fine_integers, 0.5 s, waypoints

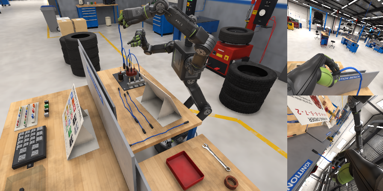R 479 -67 1307, 83 54 -9, -55 84 0, 26, tips 15 26 124, 24 67 125, 6 67 125, -10 40 66, -22 39 60. L 529 258 1532, 39 -72 -58, -92 -36 -17, 10, tips 14 -34 124, 24 -58 125, 6 -59 125, -10 -43 56, -22 -42 51. Base. Camera 560 1175 1708, -12 -80 -59, -99 15 0
47918,-6672,130709,-4788,16148,4368,2612,1456,2607,12411,2366,6731,12515,630,6708,12494,-972,4048,6581,-2171,3874,5981,52907,25846,153188,19966,-14988,11672,961,1414,-3416,12410,2356,-5810,12542,590,-5944,12519,-994,-4332,5588,-2192,-4202,5051,0,0,0

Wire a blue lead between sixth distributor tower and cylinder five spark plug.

49710,-5352,130705,-4857,16017,4362,2643,1480,2552,12406,2382,6713,12490,636,6790,12501,-972,4058,6517,-2155,3867,5978,54545,21436,158014,18717,-13514,12768,0,1673,-5332,11765,2195,-4834,12236,550,-5017,12125,-1005,-4355,5583,-2155,-4204,5042,-1,2,0
